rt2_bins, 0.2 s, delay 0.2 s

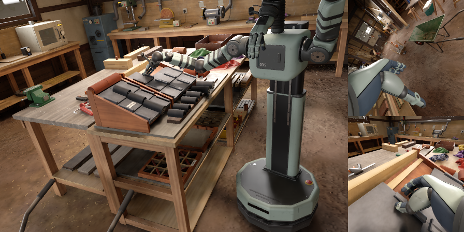R 271 -801 997, 38 -60 -70, -89 -46 -9, 28, tips 11 17 105, 18 57 105, 4 58 105, -10 58 102. L 519 117 1258, 0 0 -100, -100 0 0, 81, tips 13 10 103, 18 -89 104, 3 -89 105, -11 -90 102. Base. Camera 1405 542 1516, -63 -63 -44, -65 75 -14

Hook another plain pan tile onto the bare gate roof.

0 109 130 132 132 136 130 174 128 129 128 128 128 128 128 128 128 128 128 128 128 128 128 128 128 128 0 128 128 128 128 128 128 128 128 128 128 128 128 128 128 128
